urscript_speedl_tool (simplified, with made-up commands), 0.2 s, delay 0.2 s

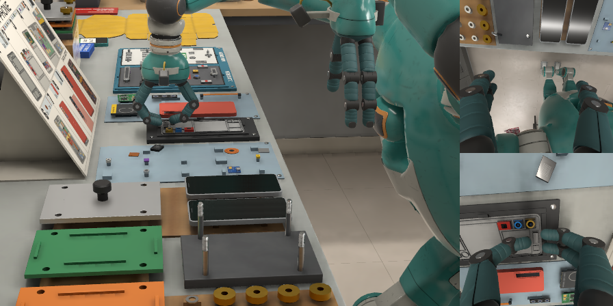R -121 517 1406, -2 100 0, -100 -2 -9, 14, tips 0 -16 130, 12 14 131, -12 16 131. L 162 327 1000, 0 100 0, -11 0 99, 126, tips 0 75 145, 12 -74 147, -12 -74 147. Base. Camera 526, 0 38 93, 100 -1 0

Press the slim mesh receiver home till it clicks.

right: speedl(in_tool([-0.001, 0.019, 0.019, -0.05, 0.03, 0.01]), a=5)
right: rq_move(227)
right: set_thumb([0.000, 0.000, 0.000])
right: set_index([0.000, 0.000, 0.000])
right: set_middle([0.000, 0.000, 0.000])
left: speedl(in_tool([0.000, 0.000, 0.000, 0.00, 0.00, 0.00]), a=5)
left: rq_move(0)
left: set_thumb([0.000, 0.000, 0.000])
left: set_index([0.000, 0.000, 0.000])
left: set_middle([0.000, 0.000, 0.000])
set_base([0.000, 0.000, 0.00])
